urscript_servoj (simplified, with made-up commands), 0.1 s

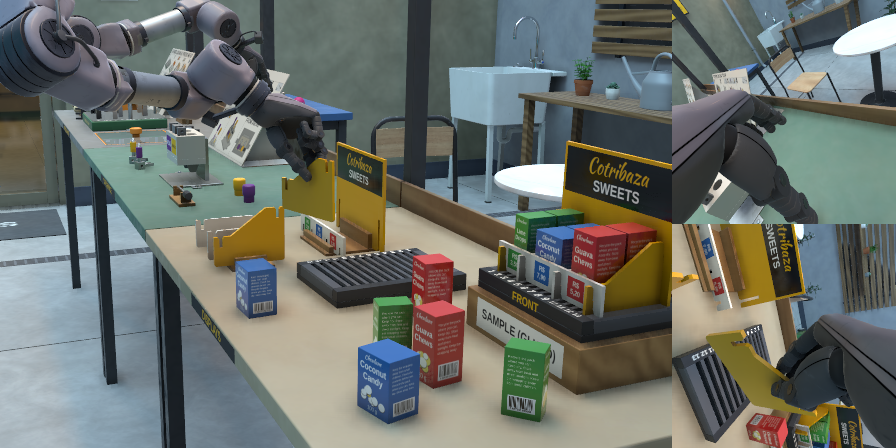R joints -34 32 118 -20 -54 20, 319 -478 193, 2 -57 -82, 100 3 0, 0, tips 15 40 124, 21 54 125, 5 53 125, -12 43 55, -28 40 51. L joints 32 -13 74 147 64 -139, 687 99 252, 23 -4 -97, -83 -54 -17, 96, tips 15 12 123, 26 -105 124, 5 -106 125, -16 -106 122, -40 -102 103. Torso joints 652. Base. Camera -611 -1488 460, 68 69 -25, 71 -70 1
right: servoj([-0.6008, 0.5530, 2.0582, -0.3480, -0.9390, 0.3550])
right: rq_move(255)
right: set_thumb([0.015, 0.040, 0.124])
right: set_index([0.021, 0.054, 0.125])
right: set_middle([0.005, 0.053, 0.125])
right: set_ring([-0.012, 0.043, 0.055])
right: set_little([-0.028, 0.040, 0.051])
left: servoj([0.5508, -0.2232, 1.2996, 2.5664, 1.1098, -2.4244])
left: rq_move(0)
left: set_thumb([0.015, 0.012, 0.123])
left: set_index([0.026, -0.105, 0.124])
left: set_middle([0.005, -0.106, 0.125])
left: set_ring([-0.016, -0.106, 0.122])
left: set_little([-0.040, -0.102, 0.103])
set_torso([0.652])
set_base([0.000, 0.000, 0.0000])

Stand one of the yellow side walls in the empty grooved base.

right: servoj([-0.5467, 0.5487, 1.9378, -0.3817, -0.9754, 0.4787])
right: set_thumb([0.019, 0.068, 0.111])
right: set_index([0.020, 0.042, 0.120])
right: set_middle([0.005, 0.040, 0.118])
right: set_little([-0.027, 0.039, 0.052])
left: servoj([0.5507, -0.2224, 1.3005, 2.5666, 1.1106, -2.4252])
set_base([0.000, 0.000, -0.0002])
